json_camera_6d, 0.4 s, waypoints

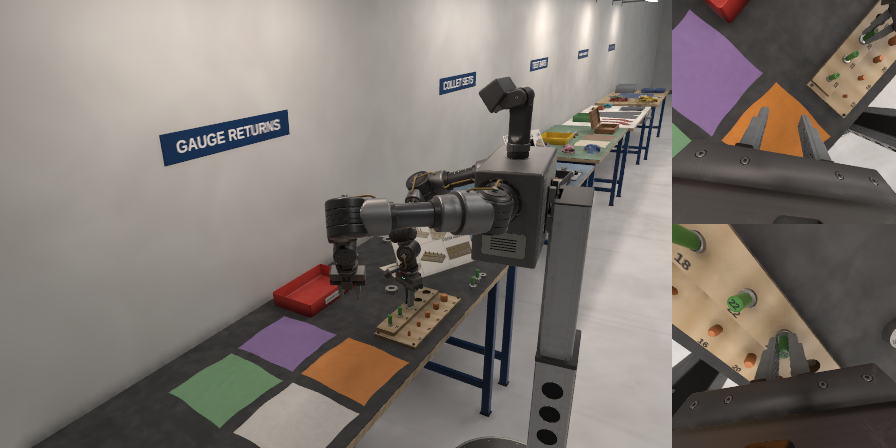R 276 293 1853, 6 94 34, -46 -28 84, 14. L 47 233 1602, 10 76 65, 99 0 -14, 42. Base. Camera 985, -5 -94 -34
{"right": {"position": [0.276, 0.293, 1.853], "rotation": [-0.884, 0.208, -0.419, -0.465, -0.281, 0.840], "gripper": 0.014}, "left": {"position": [0.047, 0.233, 1.602], "rotation": [0.107, -0.652, 0.750, 0.990, -0.002, -0.143], "gripper": 0.042}, "base": [0.000, 0.000, 0.000]}

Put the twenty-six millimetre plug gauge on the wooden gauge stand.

{"right": {"position": [0.276, 0.296, 1.853], "rotation": [-0.880, 0.210, -0.426, -0.472, -0.280, 0.836], "gripper": 0.048}, "left": {"position": [0.046, 0.233, 1.603], "rotation": [0.107, -0.652, 0.750, 0.990, -0.003, -0.143], "gripper": 0.042}, "base": [0.000, 0.000, 0.000]}
